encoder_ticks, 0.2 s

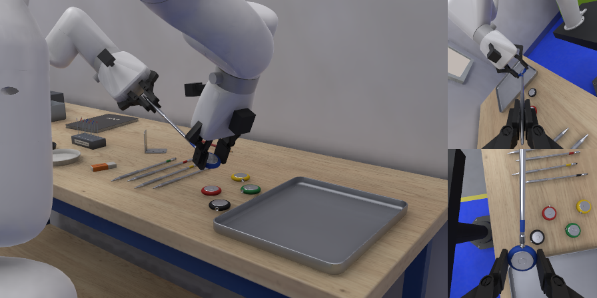R joints 42 8 -15 110 29 56 -80, 513 -18 132, -1 40 -91, 100 3 0, 44. L joints -1 -1 -9 123 66 84 -168, 506 189 201, 3 -92 -39, -71 26 -65, 7. Camera -8 -685 388, 61 74 -28, 77 -64 0
2524,2136,1872,3298,2376,2681,1137,44,2034,2040,1946,3443,2799,3007,139,7

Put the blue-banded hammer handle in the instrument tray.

2524,2135,1872,3298,2378,2681,1135,34,2033,2038,1946,3444,2798,3008,339,0
